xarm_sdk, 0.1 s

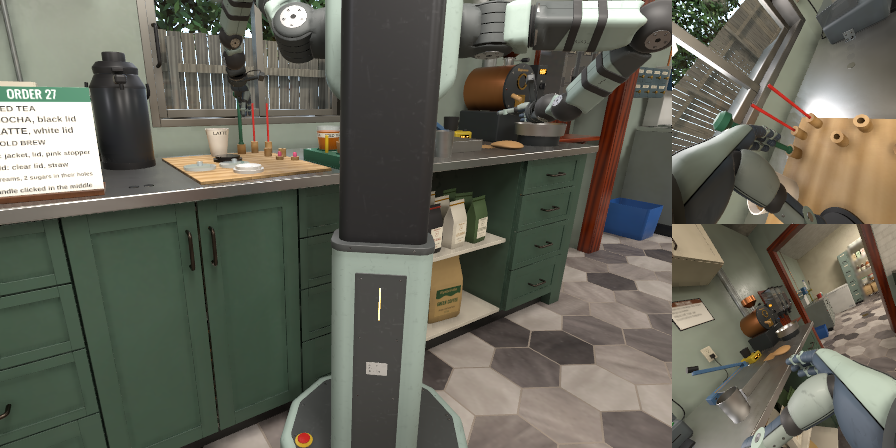R 416 -377 1092, 76 63 -18, 64 -77 0, 81, tips 13 -16 101, 18 94 102, 3 95 103, -11 95 99. L 491 495 1074, 0 0 -100, -98 -19 0, 81, tips 13 18 100, 18 -96 100, 3 -97 101, -11 -98 98. Base. Camera -902 2 1131, 95 12 -30, 12 -99 1
right.set_servo_cartesian([416.3, -377.4, 1091.7, 179.5, -79.8, 40.0])
right.set_gripper_position(850)
right.move_thumb(12.6, -15.7, 100.7)
right.move_index(17.9, 94.3, 101.7)
right.move_middle(3.4, 94.9, 102.8)
right.move_ring(-10.6, 95.2, 99.3)
left.set_servo_cartesian([490.7, 494.7, 1073.8, -179.9, 0.0, -78.8])
left.set_gripper_position(850)
left.move_thumb(12.5, 17.6, 99.6)
left.move_index(17.5, -96.3, 100.0)
left.move_middle(3.2, -97.1, 101.1)
left.move_ring(-10.8, -97.5, 98.1)
base.move(0.0, 0.0, 0.0)

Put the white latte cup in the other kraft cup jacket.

right.set_servo_cartesian([416.4, -377.3, 1091.7, 179.4, -79.8, 40.1])
right.set_gripper_position(848)
right.move_thumb(13.1, -15.3, 101.0)
right.move_index(18.0, 94.9, 100.9)
right.move_middle(3.4, 94.9, 102.7)
right.move_ring(-10.5, 95.2, 99.2)
left.set_servo_cartesian([505.7, 549.3, 1068.3, -179.7, 0.1, -76.8])
left.move_thumb(13.0, 17.3, 99.3)
left.move_index(17.4, -96.0, 99.6)
left.move_middle(3.2, -97.1, 101.2)
left.move_ring(-10.9, -98.0, 97.6)
